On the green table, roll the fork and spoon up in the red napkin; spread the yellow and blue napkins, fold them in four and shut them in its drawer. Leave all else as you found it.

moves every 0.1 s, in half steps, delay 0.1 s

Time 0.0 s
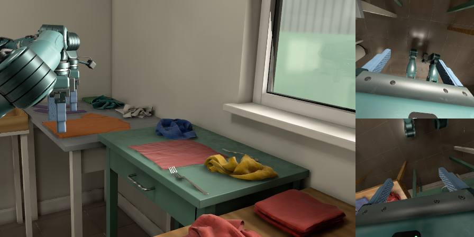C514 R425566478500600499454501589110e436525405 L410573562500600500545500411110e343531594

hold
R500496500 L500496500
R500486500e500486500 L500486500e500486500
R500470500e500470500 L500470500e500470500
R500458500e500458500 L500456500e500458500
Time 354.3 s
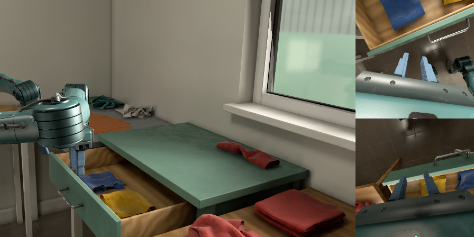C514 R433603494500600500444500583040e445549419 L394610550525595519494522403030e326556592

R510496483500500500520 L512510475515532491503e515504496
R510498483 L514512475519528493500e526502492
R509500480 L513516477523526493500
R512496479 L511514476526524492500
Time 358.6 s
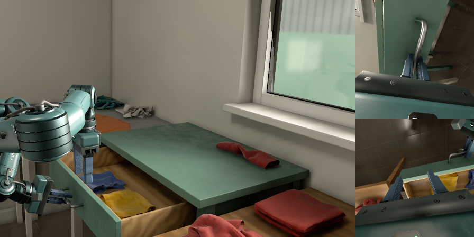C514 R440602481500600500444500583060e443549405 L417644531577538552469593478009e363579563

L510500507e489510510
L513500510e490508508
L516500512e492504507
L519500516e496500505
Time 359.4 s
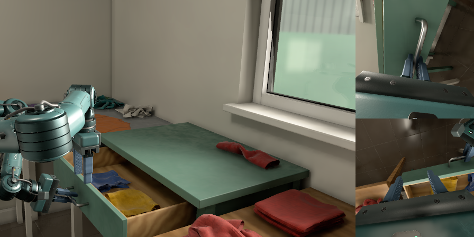C514 R440601480500600500444500583060e443550405 L422644534577538552469593478009e360581566

L538500527
L541500530
L545500532
L547500533e504486500
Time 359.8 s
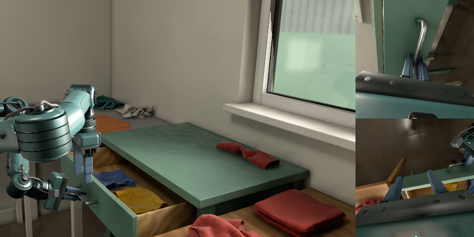C514 R440601480500600500444500583060e443550405 L428644538577538552469593478009e360580566

L550500534
L549500536
L549500536
L549500536
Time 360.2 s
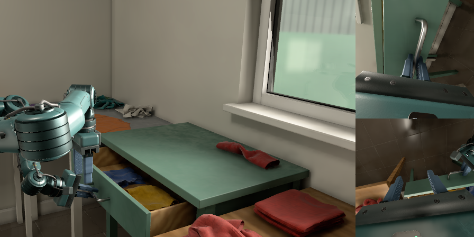C514 R440601480500600500444500583060e443549405 L438644545577538552469593478009e361578566

L551500537
L550500534e511492490
L548500533
L547498533
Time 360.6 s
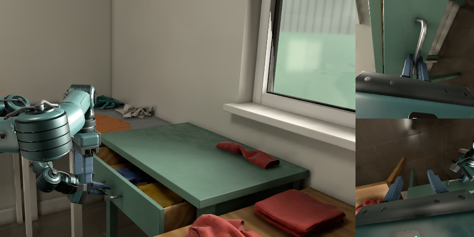C514 R440602480500600500444500583060e443550405 L447644551577538552469593478009e362577565

L543498531
L542498528
L537498526
L533498524
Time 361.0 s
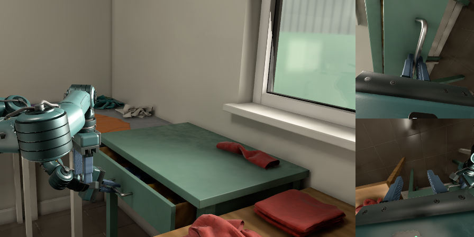C514 R440601481500600500444500583060e443550405 L454644556576538552469593478009e363578563

L530498521
L528498520
L527498519
L525498518
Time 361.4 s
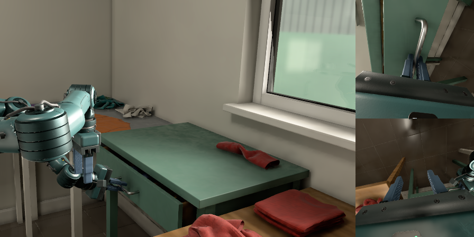C514 R440601481500600500444500583060e443550405 L459644559576538552469593478009e364579561

L525498518e510498487
L525498518
L523498517
L521498516
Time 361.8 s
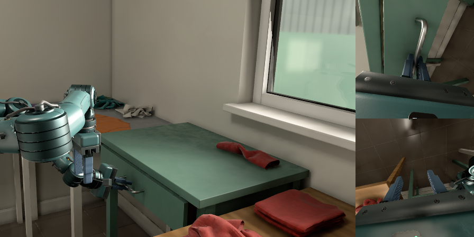C514 R440602481500600500444500583060e443550405 L463644562576538552469593478009e366579559

L522498515
L520498514
L518498513
L516498512
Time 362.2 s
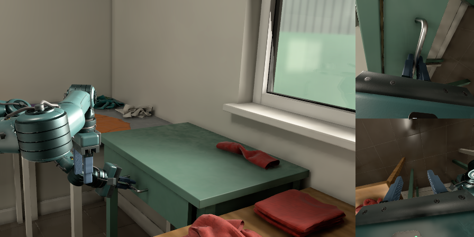C514 R440601481500600500444500583060e443550405 L466644564576538552469592478009e367580557

hold
hold
hold
L510498507
L513498510
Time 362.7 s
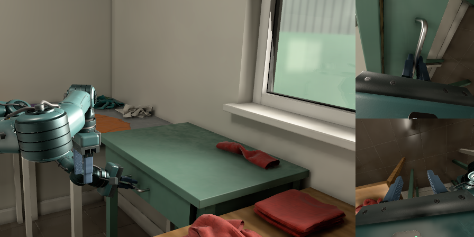C514 R440601481500600500444500583060e443550405 L467644564576538552469592478009e367580557

L515498511
L513498510
L513498510
L513498510
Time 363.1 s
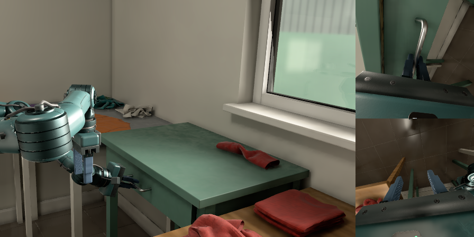C514 R440601481500600500444500583060e443550405 L469644565576538552469592478009e367581556

L515498511
L515498511
L515498511
L513498510
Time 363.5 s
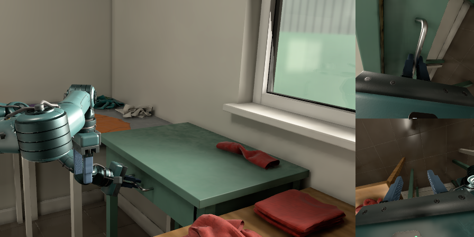C514 R440601481500600500444500583060e443550405 L471644567576538552469592478009e368582554

L513498510
L513498510
hold
hold
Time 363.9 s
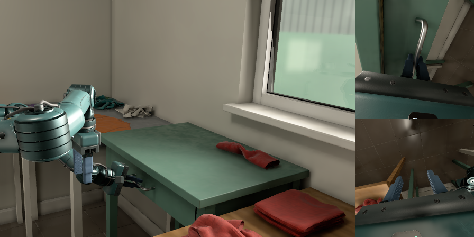C514 R440601480500600500444500583060e443550405 L471644567576538552469592478009e368582553

L506498505
L501496503501502498522
L500496500
L500498500
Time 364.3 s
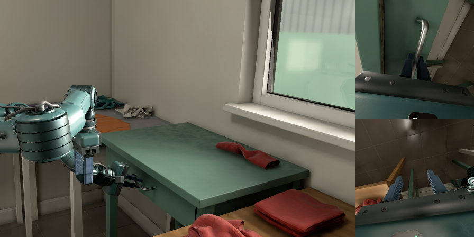C514 R440602481499600500444500583060e443550405 L472644568577537552469593479021e368582554

hold
hold
hold
L498500499
L494498495
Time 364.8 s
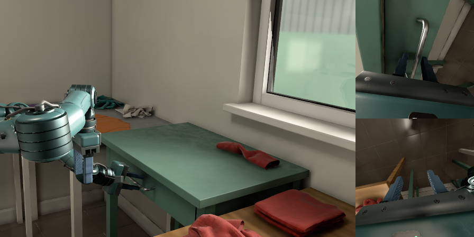C514 R440602481500600500444500583060e443550405 L472644567577537552469593479031e368582554

L488494492
L480488486500498500503e497478516
L471484482
L464484477
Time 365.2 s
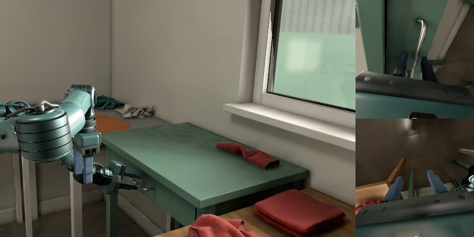C514 R440602481500600500444500583060e443550405 L468642565577537552469593479034e367578558

L463484476
L463480474
L463478474
L460478473
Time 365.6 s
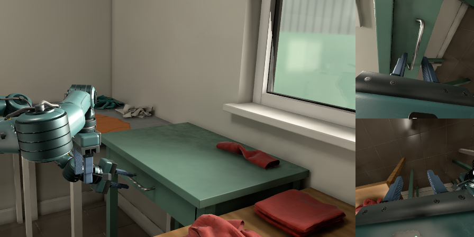C514 R440602481499600500444500583060e443550405 L460638560577537552469593479034e364574564

L460478473e492476516
L473486483
L490494493
hold
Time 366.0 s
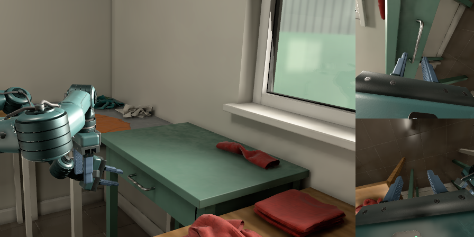C514 R440601481500600500444500583060e443549405 L453634556577537552470593479034e363571566

hold
R500500500500500500540 L471486500493500510540
R500500500500500500540 L442472497487500518540
R500498500500500500540 L428462500485500522540
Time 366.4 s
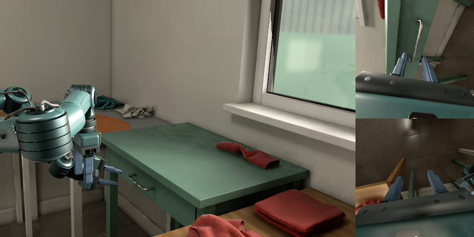C514 R440602481499600500444500583066e443549405 L450632555575542551465591476042e360566571

R500500500500500500539 L426464499485500522540
Re500500500 L426462499485500522540e455440541
L426462499485500522540
L426462499485500524536
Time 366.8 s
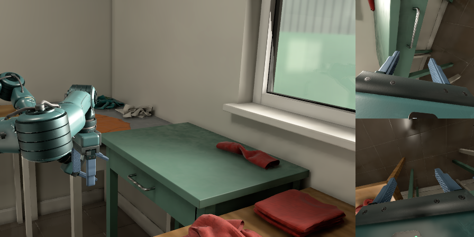C514 R440602481499600500444500583102e443550405 L434624555568558545452581467078e350555579

L424462498483500523500
L424462498483500523500
L425462496485500524500e446450521
L425460496485500522500
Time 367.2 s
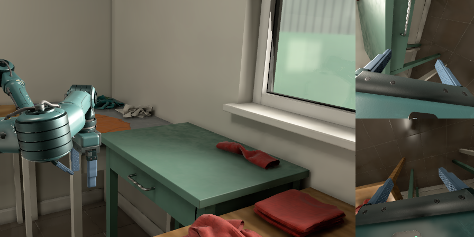C514 R440602481499600500444500583110e443550405 L418616555557573538440569459110e339545585

L429464496486500520500
L454478499490498513500
L483492499495500506500
hold
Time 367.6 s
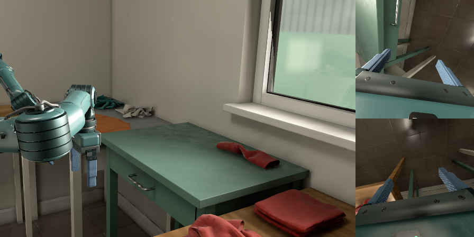C514 R440602481499600500444500583110e443550405 L407610554548581532433558454110e331540588

hold
L499500502
hold
hold
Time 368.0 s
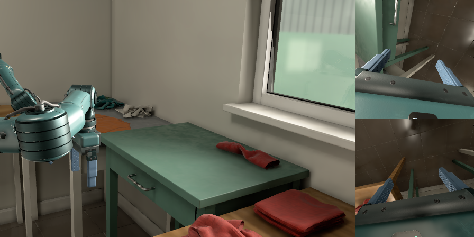C514 R440602481499600500444500583110e443549405 L407610555548582532432557454110e330540588

hold
hold
hold
hold
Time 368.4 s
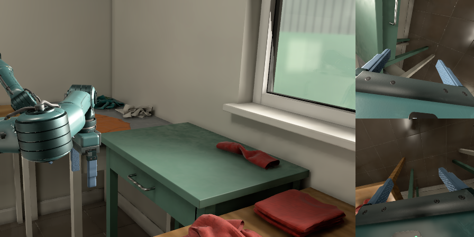C514 R440602481499600500444500583110e443549405 L407610555548582532432557454110e330540588

hold
hold
hold
hold
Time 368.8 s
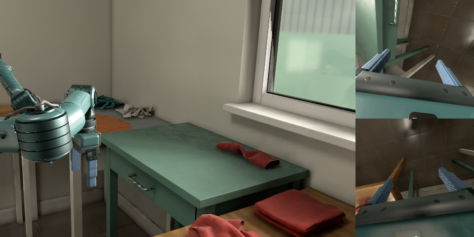C514 R440602481499600500444500583110e443549405 L407610555548582532432557454110e330540588

done
